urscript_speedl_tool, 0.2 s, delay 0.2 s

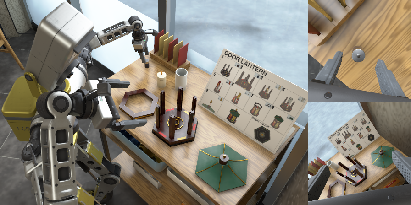R -63 585 532, 75 48 45, 39 24 -89, 110. L -62 1059 1301, 20 98 -4, -22 0 -98, 59. Base. Camera 1133, -1 74 67, 100 1 0

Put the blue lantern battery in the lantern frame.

speedl(in_tool([0.000, 0.000, 0.000, 0.00, 0.00, 0.00]), a=5) # right
rq_move(0) # right
speedl(in_tool([0.003, -0.002, 0.072, 0.00, 0.00, 0.00]), a=5) # left
rq_move(118) # left
set_base([0.000, 0.000, 0.00])
